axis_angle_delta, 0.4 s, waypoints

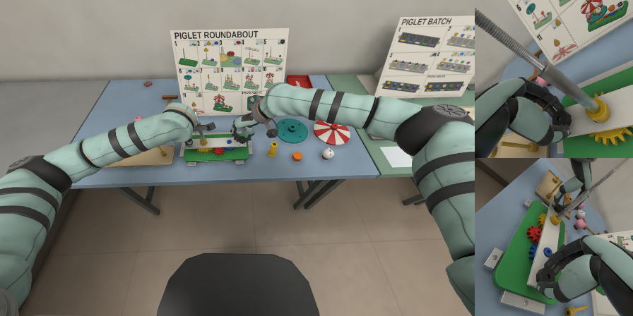R 551 -10 57, 0 -1 -100, 27 96 -1, 19, tips 14 23 104, 20 55 105, 6 56 105. L 540 180 56, 0 -2 -100, -87 -50 1, 20, tips 12 -23 104, 20 -55 105, 6 -56 105. Base. Head 1 46. Camera 170 1 518, 54 1 -84, 2 -100 0

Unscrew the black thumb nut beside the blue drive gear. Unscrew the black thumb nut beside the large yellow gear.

right position: 0.0 0.1 0.1; rotation: 0.07 0.01 1.00 17.8; gripper: 0.5; thumb: -0.1 1.2 -0.3; index: -0.1 -0.6 -0.1; middle: 0.0 -0.6 -0.2
left position: 0.0 0.0 0.0; rotation: 0.37 0.04 0.93 2.2; gripper: 0.5; thumb: 0.3 -1.0 -0.2; index: -0.1 0.5 -0.1; middle: -0.1 0.5 -0.2
base: 0.0 0.0 0.0
